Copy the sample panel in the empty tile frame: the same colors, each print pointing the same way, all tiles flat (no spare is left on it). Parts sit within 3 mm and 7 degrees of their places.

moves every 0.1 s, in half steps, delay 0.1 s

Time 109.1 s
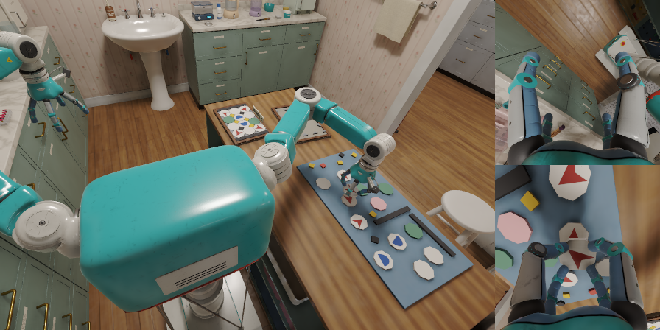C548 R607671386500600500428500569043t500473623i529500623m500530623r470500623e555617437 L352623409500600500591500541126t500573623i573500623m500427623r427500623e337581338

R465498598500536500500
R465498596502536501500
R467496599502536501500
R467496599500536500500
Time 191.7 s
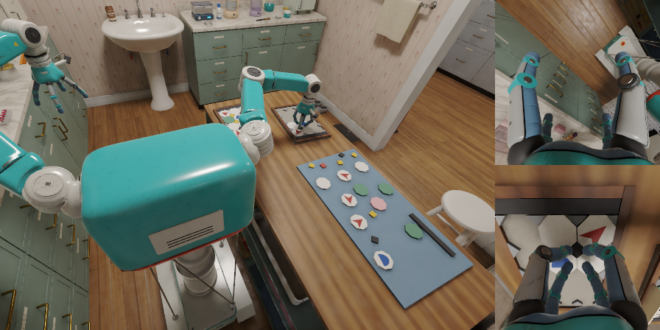C548 R577678490500600500410500543024t500481623i519500623m500519623r481500623e508615468 L340623432500600500591500542126t500573623i573500623m500427623r427500623e326581361

R512464458500502500500t500480500i520500500m500520500r479500500
R517468434m500517500r483500500
R523482415499502502500
R526492404499504502500
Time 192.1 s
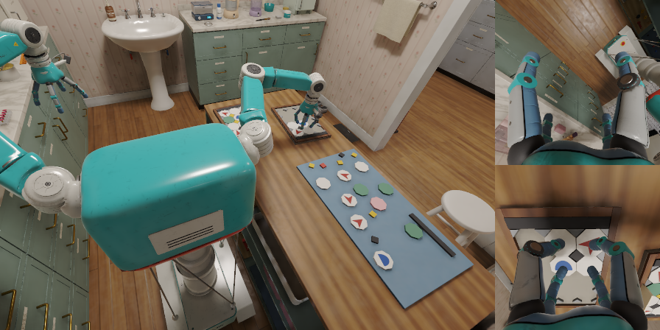C548 R579673482500600500410500543057t500464623i534500623m500534623r465500623e508611468 L340623432500600500591500542126t500573623i573500623m500427623r427500623e326581361

R528496398
R528496398500502500500i501500500
R528498398
R528498398498504499500
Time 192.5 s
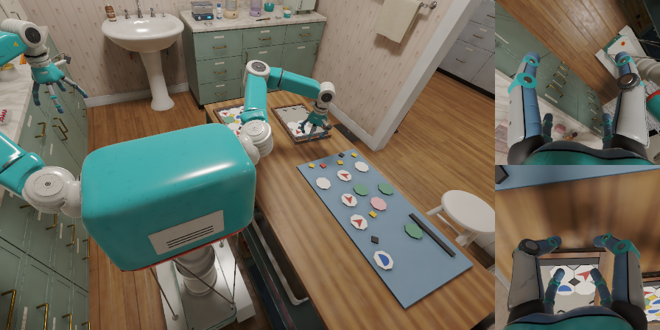C548 R585672460500600500411500545065t500461623i539500623m500539623r461500623e513608467 L340623432500600500591500542126t500573623i573500623m500427623r427500623e326581362

R528498398
R528498398500502500500
R530498396500502500500
R530498396500504500500
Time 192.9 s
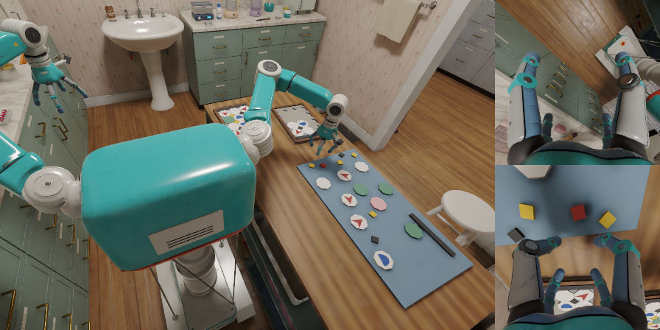C548 R590673437500600500412500547065t500461623i539500623m500539623r461500623e525607466 L340623432500600500591500542126t500573623i573500623m500427623r427500623e326581362

R528498398
R528498398500502500500
R528496398498504499500
R528496398
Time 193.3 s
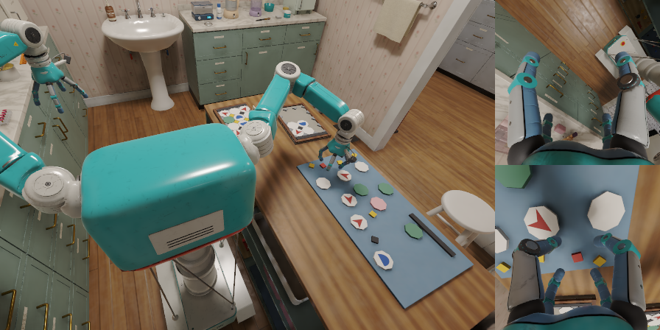C548 R597673415500600500413500549065t500461623i539500623m500539623r461500623e542605461 L340623432500600500591500542126t500573623i573500623m500427623r427500623e326581362

R528498398500502500500
R530498398500502500500
R530498398500504500500
R528498398
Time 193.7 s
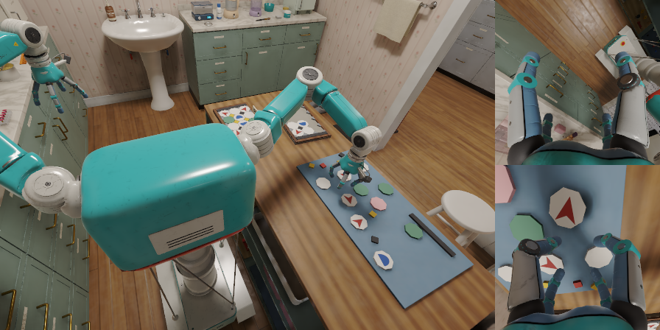C548 R603672392500600500414500551065t500461623i539500623m500539623r461500623e561604449 L340623432500600500591500542126t500573623i573500623m500427623r427500623e326581362

R526498397500502500500
R528498398500504500500
R528498398
R528498398498502499500
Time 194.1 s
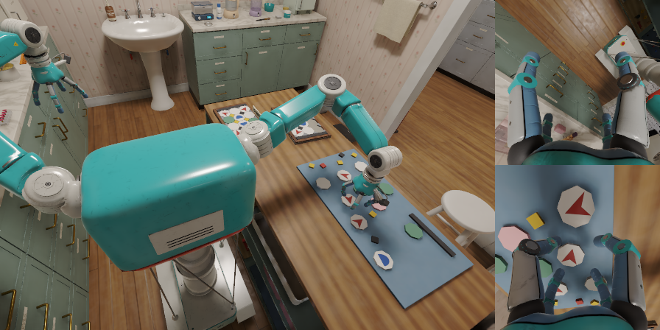C548 R608672369500600500415499553065t500461623i539500623m500539623r461500623e576602432 L340623432500600500591500542126t500573623i573500623m500427623r427500623e326581362

R528498398498502499500
R528498398500504500500
R527500400
R526510404498502499500
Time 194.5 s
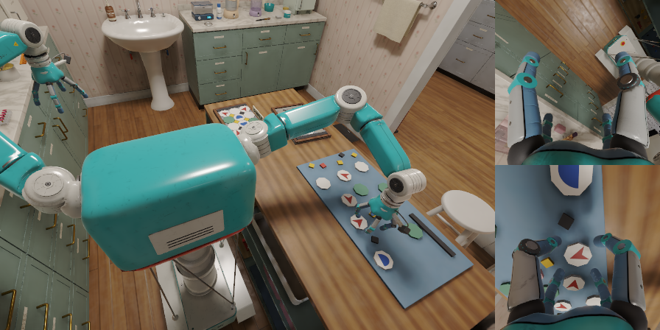C548 R614672346499600500416499555065t500461623i539500623m500539623r461500623e585600410 L340623432500600500591500542126t500573623i573500623m500427623r427500623e326581362

R525520414498504499500
R520524433
R513522450
R510514467
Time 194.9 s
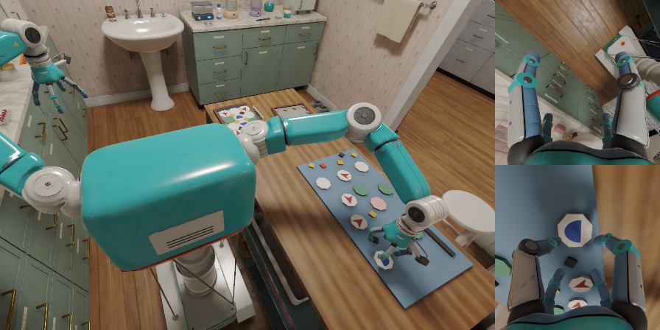C548 R619676328499600500418499557065t500461623i539500623m500539623r461500623e588602390 L340623432500600500591500542126t500573623i573500623m500427623r427500623e326581362

R505508483501502498500
R502502492
hold
hold
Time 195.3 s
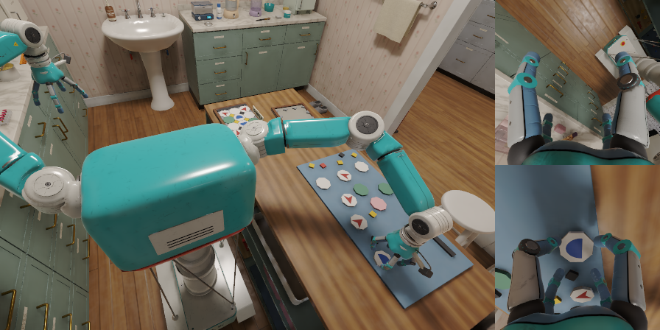C548 R621679323500600500418500557065t500461623i539500623m500539623r461500623e589604385 L340623432500600500591500542126t500573623i573500623m500427623r427500623e326581362

hold
hold
R502506499
R503516497
R501520496500498500500
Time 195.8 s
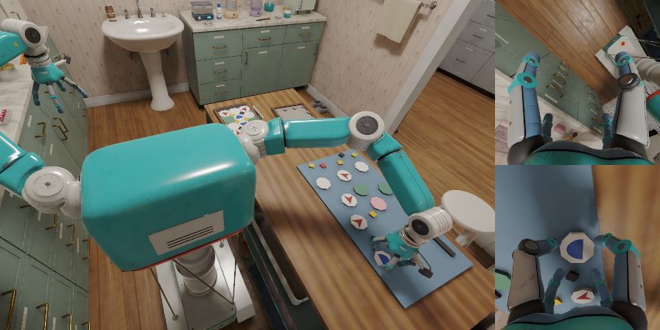C548 R621680323500600500418500557065t500461623i539500623m500539623r461500623e589604384 L340623432500600500591500542126t500573623i573500623m500427623r427500623e326581361

R501518498
R501512498
R502506501
R502502501
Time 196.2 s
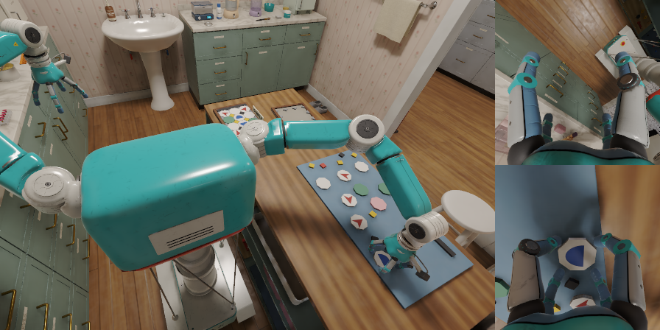C548 R621684322500600500418500557065t500461623i539500623m500539623r461500623e589605383 L340623432500600500591500542126t500573623i573500623m500427623r427500623e326581361

R500500500
hold
Rt500504500i496500500m500496500r504500500
Rt500512500i488500500m500488500r512500500
Rt500512500i488500500
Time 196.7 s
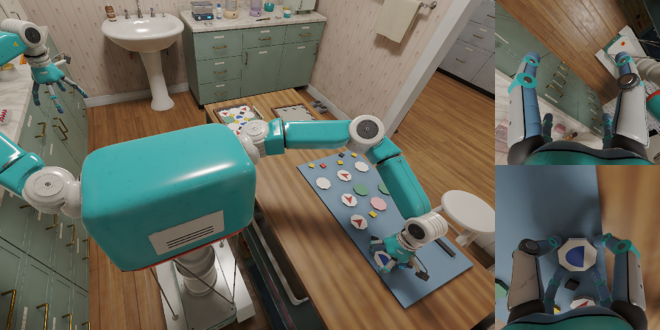C548 R621684322500600500418500557064t500461623i539500623m500539623r461500623e589606383 L340623432500600500591500542126t500573623i573500623m500427623r427500623e326581361

Rt500511500i488500500m500488500r512500500
Rt500504498i493500498m500493498r507500498
Ri494500497
Rt500508497i488500496m500488496r512500496
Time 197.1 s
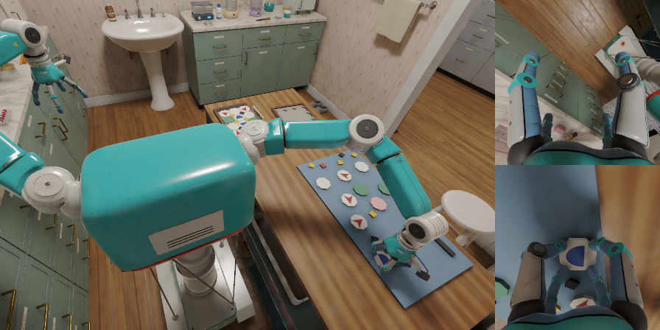C548 R621683322500600500418500557044t500472623i529500624m500530624r470500624e589605383 L340623432500600500591500542126t500573623i573500623m500427623r427500623e326581361

Rt500508498i487500496m500487496r513500496
Rt500509498i485500496m500485496r515500496
Rt500510497i484500495m500484495r516500495
Ri483500494m500483494r517500494
Rt500511496i481500493m500481493r519500493
Rt500512496i480500493m500480493r520500493
Rt500513495i479500492m500479492r521500492
Rt500514494i478500491m500477491r523500491
R500502500t500515494i476500490m500476490r524500490
R500492500
R499478504t500517493i474500489m500474489r526500489
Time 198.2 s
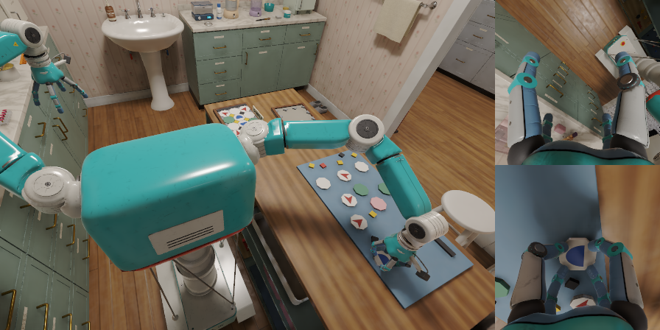C548 R621684322500600500418500557043t500473623i529500623m500530623r470500623e589605383 L340623432500600500591500542126t500573623i573500623m500427623r427500623e326581361

R496464520500494500500t500518493i473500488m500472488r528500488
R491456539500486500500t500519492i471500487m500471487r529500487
R483456564499478502500t500520491i470500486m500470486r530500486
R480460584499476502500i469500485m500469485r531500485
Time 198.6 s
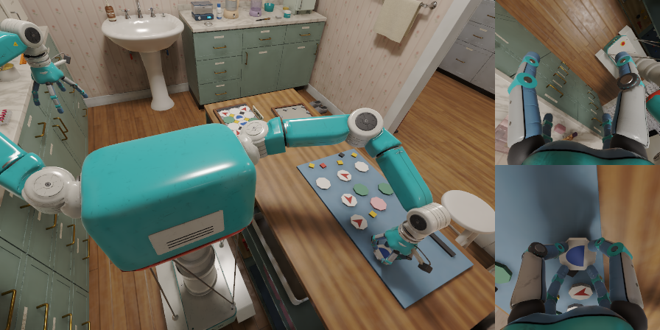C548 R620677327500600500415500552043t500473623i529500623m500530623r470500623e589603389 L340623432500600500591500542126t500573623i573500623m500427623r427500623e326581361

R476472597500474500500t500521490i468500484m500468484r532500484
R474484601500474500500t500522490i467500483m500467483r533500483
R474492601502474501500t500523489i466500482m500466482r534500482
R475496599502476501500
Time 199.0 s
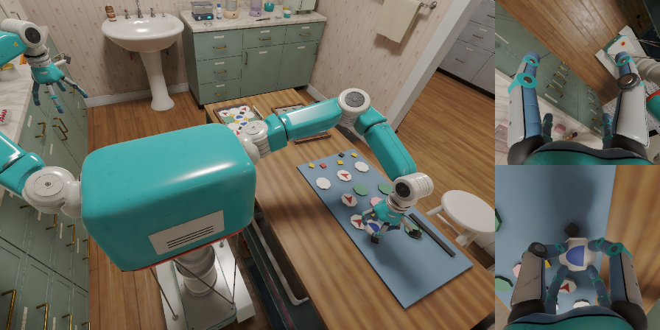C548 R615671347500600499406500535043t500473623i529500623m500530623r470500623e585600412 L340623432500600500591500542126t500573623i573500623m500427623r427500623e326581361

R477498600502476501500e457512596
R476498601499474502500
R474498601499474502500
R474498601502474501500
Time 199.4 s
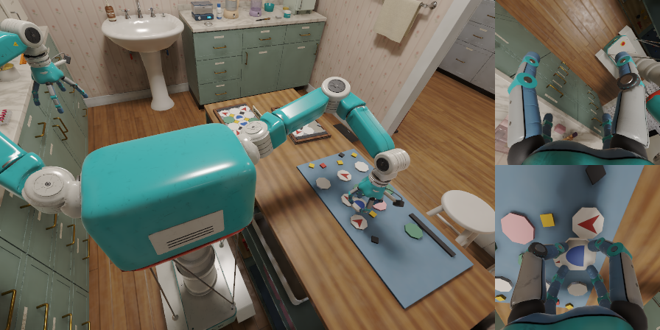C548 R610671370500600499401500516043t500473623i529500623m500530623r470500623e576603433 L340623432500600500591500542126t500573623i573500623m500427623r427500623e326581361

R475498599502476501500
R477498600502476501500
R476498601500474500500e426512561
R474498601500474500500
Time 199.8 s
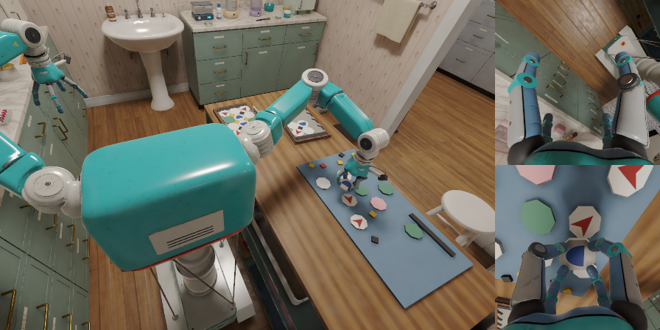C548 R605671393500600500400500497043t500473623i529500623m500530623r470500623e561604450 L340623432500600500591500542126t500573623i573500623m500427623r427500623e326581361

R475498599502476501500
R475496599502476501500
R475496599499474502500
R477498600499474502500
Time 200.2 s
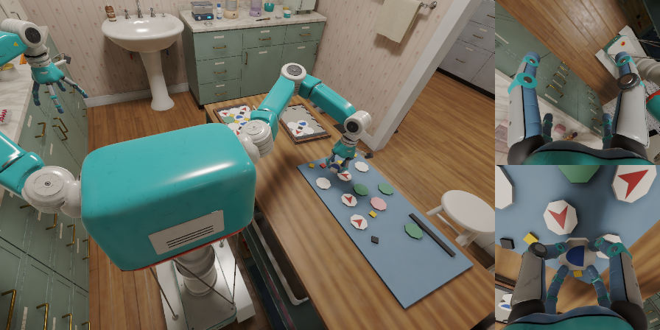C548 R599671415500600500403500477043t500473623i529500623m500530623r470500623e543606461 L340623432500600500591500542126t500573623i573500623m500427623r427500623e326581361

R477498600502474501500
R475496599502474501500
R474496601500476500500
R476498601500476500500
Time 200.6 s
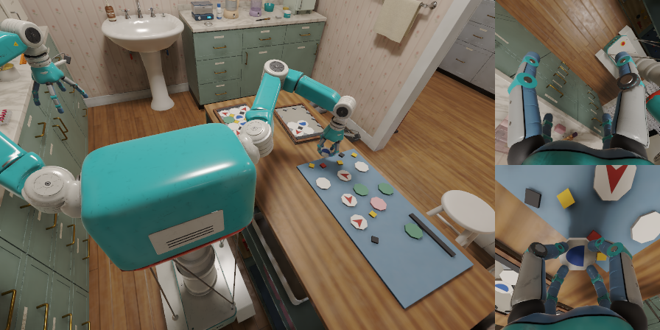C548 R594671438500600500409499458043t500473623i529500623m500530623r470500623e527606466 L340623432500600500591500542126t500573623i573500623m500427623r427500623e326581361

R477498600502474501500
R475498599502474501500
R475498599500476500500
R475498599500476500500
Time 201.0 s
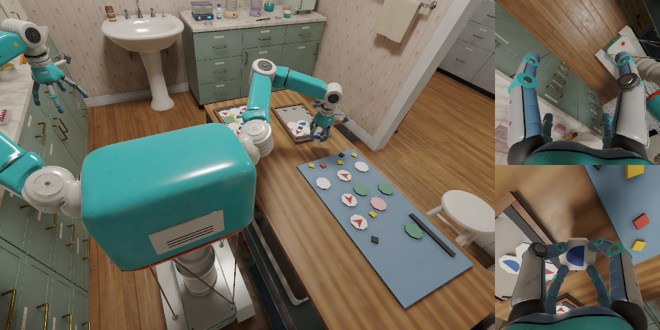C548 R588671461500600500419499442043t500473623i529500623m500530623r470500623e517607467 L340623432500600500591500542126t500573623i573500623m500427623r427500623e326581361

R477496600502474501500
R476496601502474501500
R477500600500474500500
R478506598500474500500
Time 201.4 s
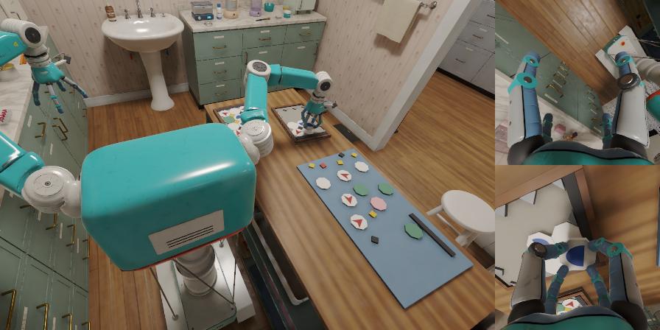C548 R583671483500600499432499427043t500473623i529500623m500530623r470500623e513609468 L340623432500600500591500542126t500573623i573500623m500427623r427500623e326581361

R479516594502476501500
R480526584502476501500
R483528566502476501500
R488522549502480501500
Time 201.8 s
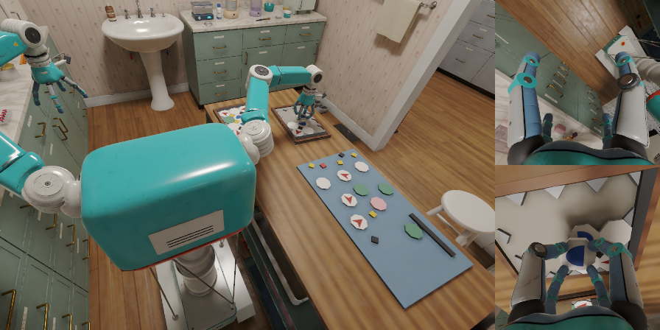C548 R578675504499600499447499415043t500473623i529500623m500530623r470500623e516614468 L340623432500600500591500542126t500573623i573500623m500427623r427500623e326581361

R493514531502486501500
R497506516500492500500
R500500506
R500498500502498501500
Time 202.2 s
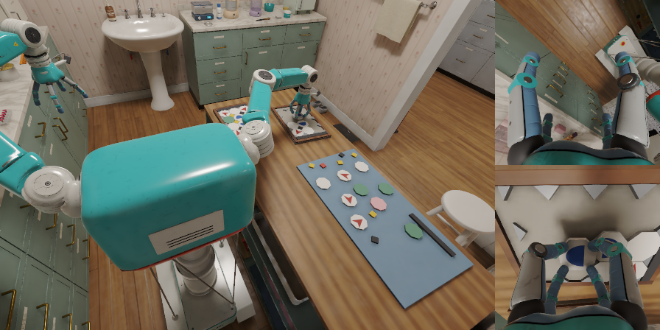C548 R576678512499600499457499410043t500473623i529500623m500530623r470500623e519617468 L340623432500600500591500542126t500573623i573500623m500427623r427500623e326581361

hold
hold
hold
hold
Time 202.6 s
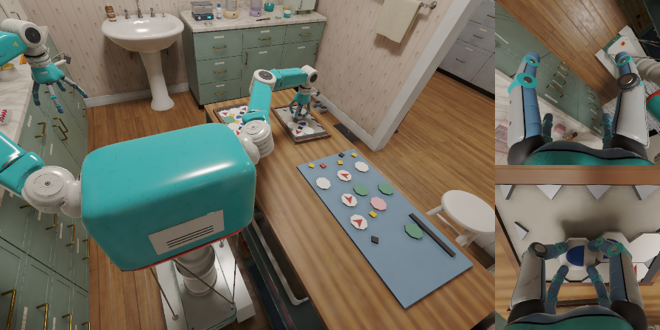C548 R576679513499600500458500409043t500473623i529500623m500530623r470500623e519617468 L340623432500600500591500542126t500573623i573500623m500427623r427500623e326581361

hold
R502498499
R504500501
R503502503
R503502505
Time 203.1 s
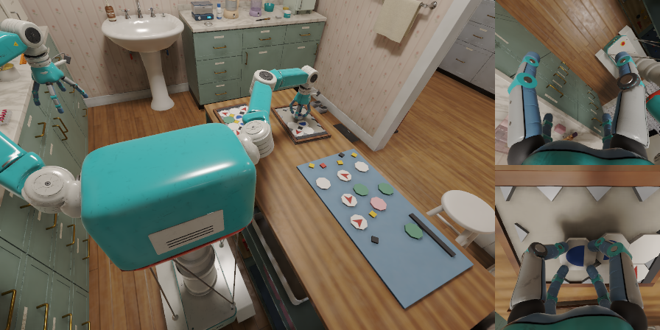C548 R576679513499600500458500409043t500473623i529500623m500530623r470500623e519618468 L340623432500600500591500542126t500573623i573500623m500427623r427500623e326581361

R503502503
R502504501
R500506500
R500506500
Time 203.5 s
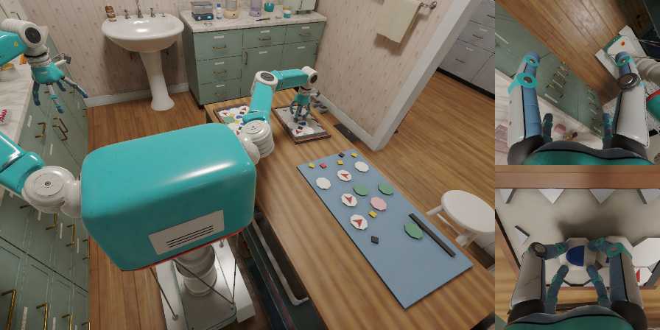C548 R577681514499600500458500409043t500473623i529500623m500530623r470500623e521619468 L340623432500600500591500542126t500573623i573500623m500427623r427500623e326581361

R501506498
R501506498
hold
R501498498
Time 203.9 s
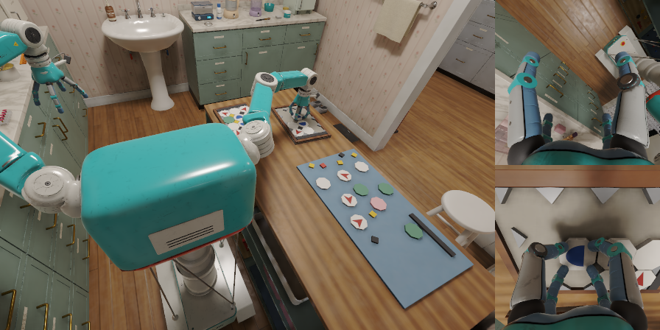C548 R576682514499600500458500409043t500473623i529500623m500530623r470500623e521620468 L340623432500600500591500542126t500573623i573500623m500427623r427500623e326581361

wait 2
R501498498t500520490i469500484m500469484r531500484
Rt500510496i482500493m500481493r518500493
Rt500498500i498500499m500498499r502500499
Rt500493501i505500500m500504500r496500500
Rt500492501r495500500
Rt500493500i506500500m500505500r495500500
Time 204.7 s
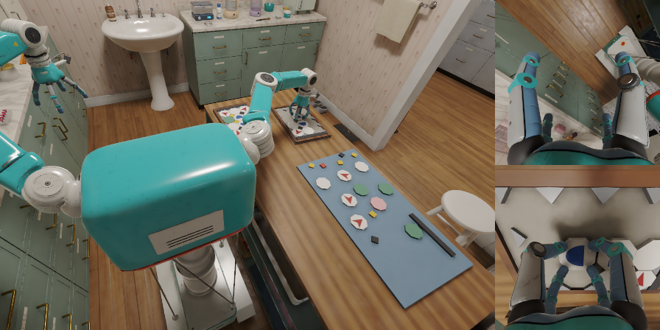C548 R576682514499600500458500409047t500470623i530500623m500531623r469500623e521620468 L340623432500600500591500542126t500573623i573500623m500427623r427500623e326581361

Ri503500500m500502500r498500500
Rt500499500i501500500
Rt500501500
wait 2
R501486498
R504472495501500498500
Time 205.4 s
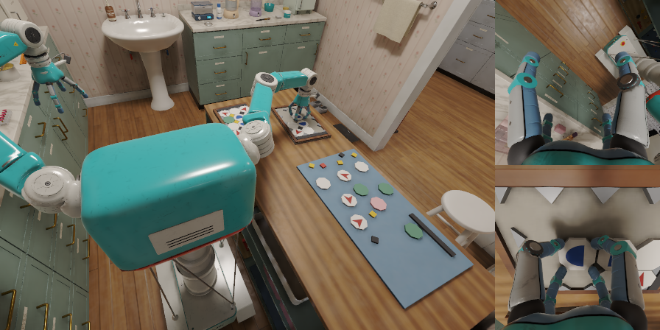C548 R576683514499600500458500409054t500466623i534500623m500534623r466500623e521620468 L340623432500600500591500542126t500573623i573500623m500427623r427500623e326581361

R512460481
R523456463500498500500t500496500i504500500m500504500r496500500
R538464442t500494500i505500500m500506500r494500500
R549474425500498500500i505500500
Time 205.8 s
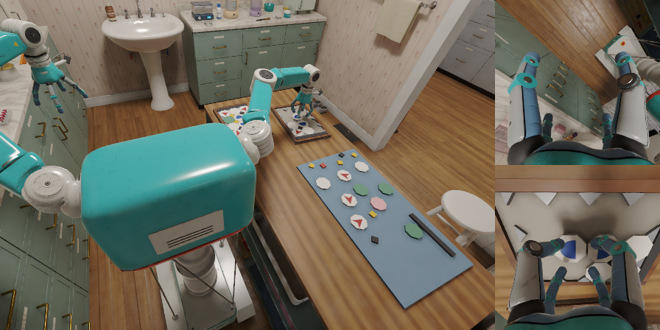C548 R579676510500600500458500409055t500466623i535500623m500534623r466500623e520615468 L340623432500600500591500542126t500573623i573500623m500427623r427500623e326581361

R557486413
R558494409500498500500
R560498409500496500500
R560496409
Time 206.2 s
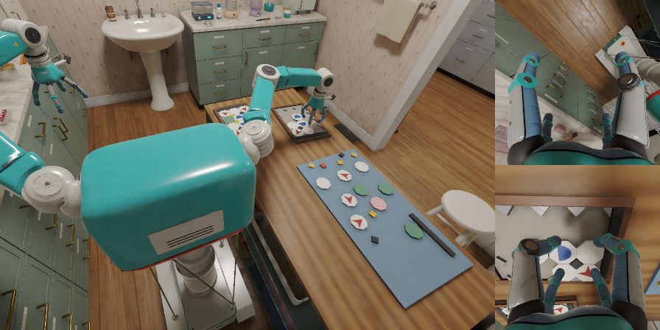C548 R591673492500600500460500409065t500461623i539500623m500539623r461500623e522611467 L340623432500600500591500542126t500573623i573500623m500427623r427500623e326581361

R560496409498498499500
R560498409
R561498407500498500500
R561498407
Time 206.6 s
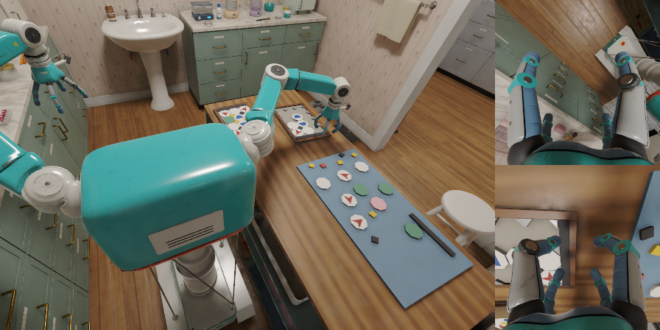C548 R604672472500600500461500408065t500461623i539500623m500539623r460500623e532610465 L340623432500600500591500542126t500573623i573500623m500427623r427500623e326581361

R560498409500498500500
R558498409
R558498409500498500500
R558498409500496500500
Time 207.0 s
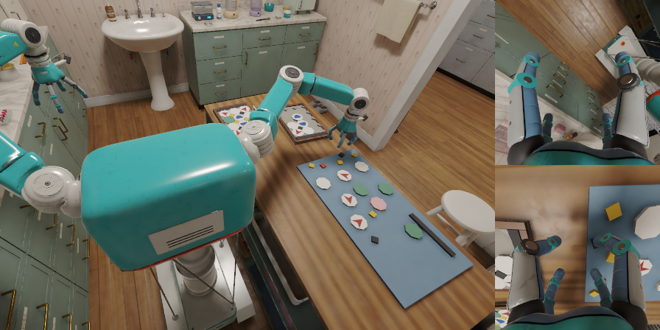C548 R617672451500600500463500407065t500460623i539500623m500539623r460500623e545609460 L340623432500600500591500542126t500573623i573500623m500427623r427500623e326581361

R561498407e568506460
R561498407500498500500
R560498409500498500500
R560496409
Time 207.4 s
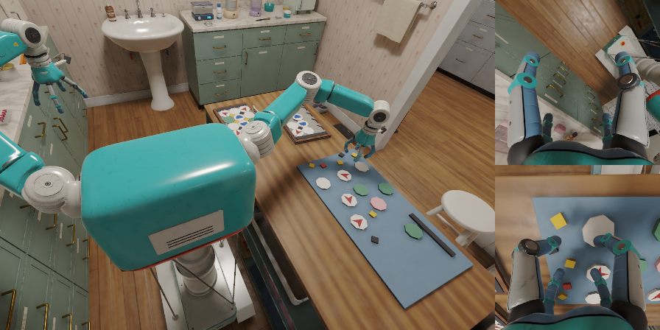C548 R630673431500600500465500406065t500460623i539500623m500539623r460500623e560609451 L340623432500600500591500542126t500573623i573500623m500427623r427500623e326581361

R558498409500498500500
R558502409
R556510414500498500500
R552520423e552476401
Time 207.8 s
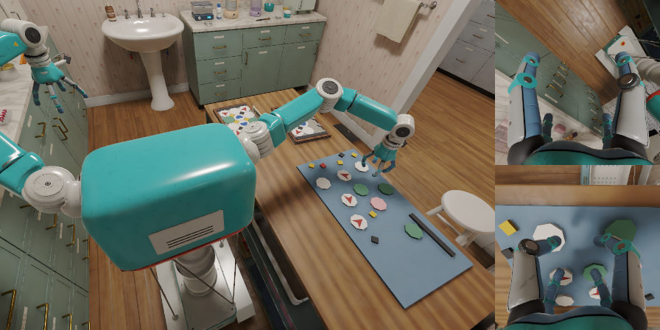C548 R643673411500600500466500406065t500460623i539500623m500539623r460500623e575607435 L340623432500600500591500542126t500573623i573500623m500427623r427500623e326581361

R541522439499498498500e542476408
R530522455
R519516472500498500500
R511508484500498500500
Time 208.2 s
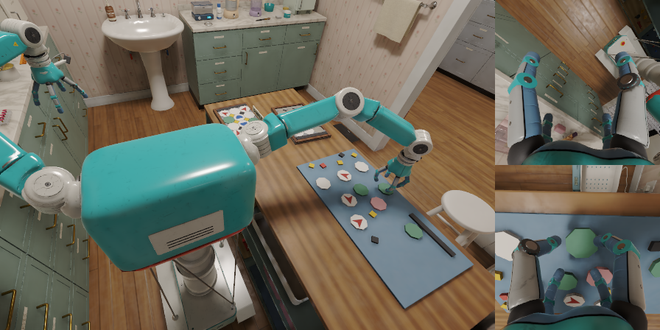C548 R652678397500600500467500406065t500460623i539500623m500539623r460500623e584603416 L340623432500600500591500542126t500573623i573500623m500427623r427500623e326581362

R504502493
hold
hold
hold
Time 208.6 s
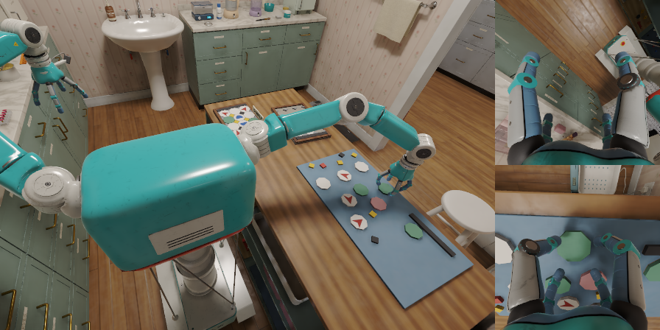C548 R653679395500600500468500405065t500460623i539500623m500540623r460500623e586604412 L340623432500600500591500542126t500573623i573500623m500427623r427500623e326581361

hold
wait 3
R500500500
hold
R500498500
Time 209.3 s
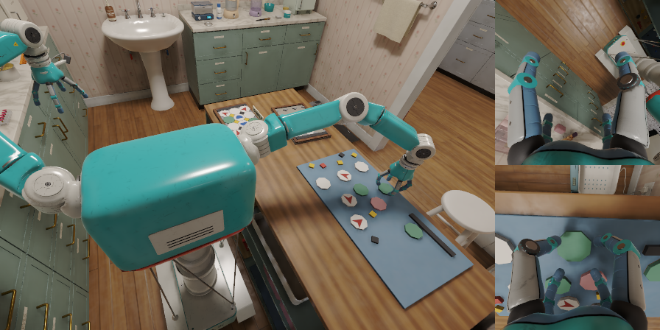C548 R653679395500600500468500405065t500460623i539500623m500540623r460500623e586604412 L340623432500600500591500542126t500573623i573500623m500427623r427500623e326581361

hold
R500498500
R502506507
R502512513
R502516509500502500500
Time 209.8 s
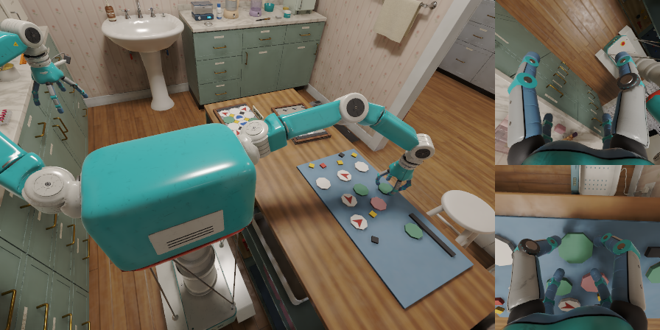C548 R653680396500600500468500405065t500460623i539500623m500540623r460500623e586604412 L340623432500600500591500542126t500573623i573500623m500427623r427500623e326581361

R501516502
R502512499
R501506498t500504500i496500500m500496500r504500500
R501502498t500512500i488500500m500488500r512500500
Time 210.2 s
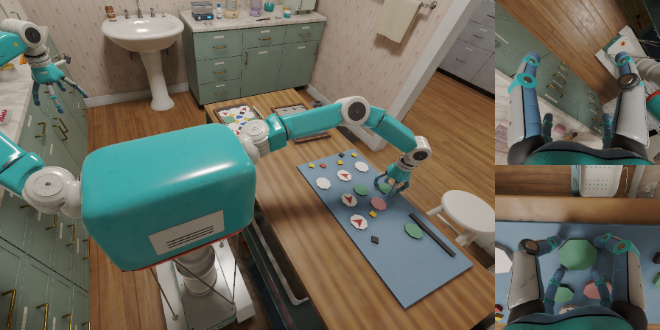C548 R653684397500600500467500406065t500461623i539500623m500539623r460500623e586605410 L340623432500600500591500542126t500573623i573500623m500427623r427500623e326581361

Rt500512500i488500500m500488500r512500500
Rt500511500i489500500m500488500r512500500
Rt500505498i492500497m500492497r508500497
hold
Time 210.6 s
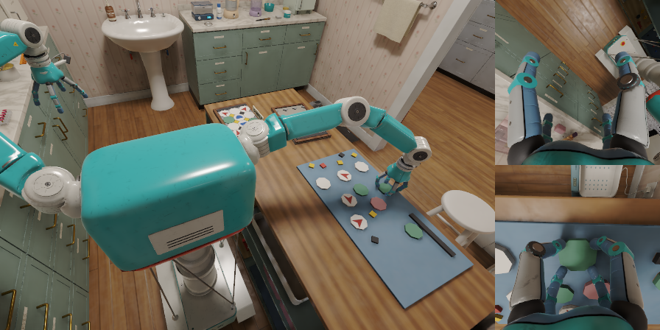C548 R653684397501600500467500406051t500468624i533500624m500533624r467500624e586605410 L340623432500600500591500542126t500573623i573500623m500427623r427500623e326581361

hold
Rt500507498i490500497m500490497r509500497
Rt500507499i489500498m500489498r511500498
Rt500507499i487500497m500487497r512500497
Rt500507498i486500496m500486496r514500496
R500500500t500508497i485500495m500484495r515500495
R500492500t500509496i483500494m500483494r516500494
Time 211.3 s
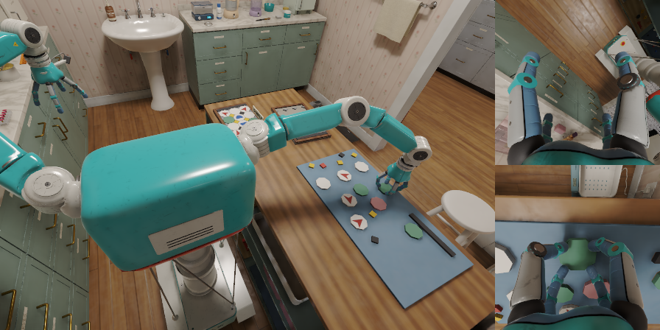C548 R653683397501600500467500406043t500473622i529500623m500530623r470500623e586605410 L340623432500600500591500542126t500573623i573500623m500427623r427500623e326581361

R497478503t500510497i482500494m500482494r518500494
R487464515t500511496i481500493m500480493r519500493
R474454530t500512496i479500492m500479492r520500493
R459454548501502502500t500513495i478500491m500478491r522500492e462486579
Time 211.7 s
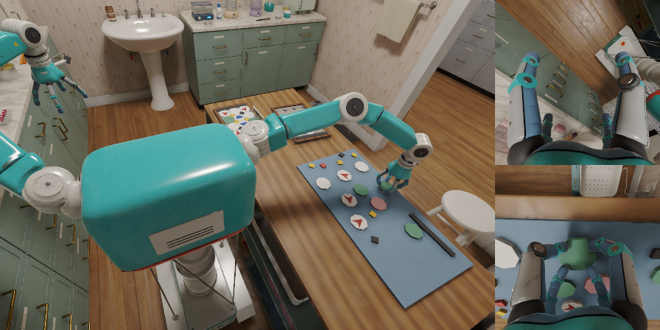C548 R652679398500600500467500406043t500473623i529500623m500530623r470500623e585603415 L340623432500600500591500542126t500573623i573500623m500427623r427500623e326581361

R448460564t500514494i477500490m500477490r523500491
R441472574500502500500t500515494i476500490m500475490r524500490
R436484575i474500489m500474489r525500489
R436492577499502502500t500516493i473500488m500473488r527500488
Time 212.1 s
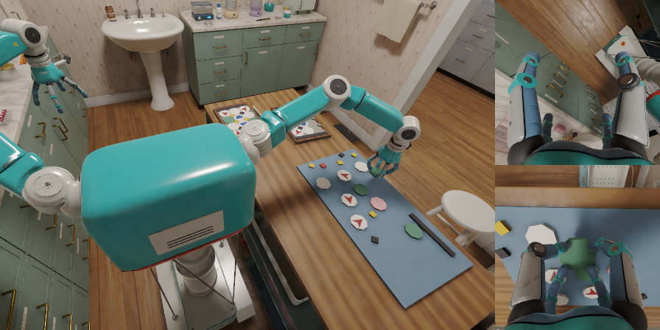C548 R641672412500600500466500406043t500473623i529500623m500530623r470500623e574601434 L340623432500600500591500542126t500573623i573500623m500427623r427500623e326581361

R436496577t500517492i472500487m500472487r528500487
R436498575500502500500t500518492i471500486m500471486r529500486
R436498577500502500500t500519491i470500485m500470485r530500485
R436498577t500520491i469500484m500468484r531500485e430500548
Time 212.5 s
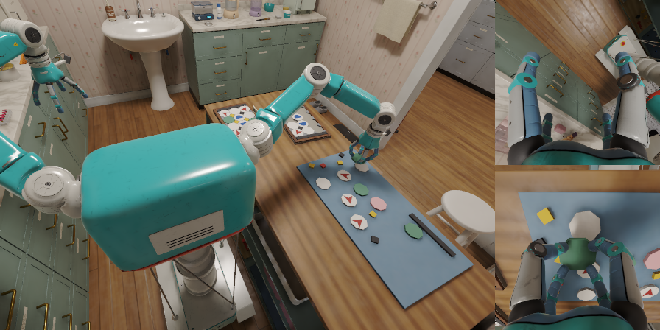C548 R627671429500600500465500406043t500473622i529500623m500530623r470500623e560599449 L340623432500600500591500542126t500573623i573500623m500427623r427500623e326581361

R436498577502502501500t500521490i468500483m500467483r532500483
R436498577
R436496577500502500500
R436496577
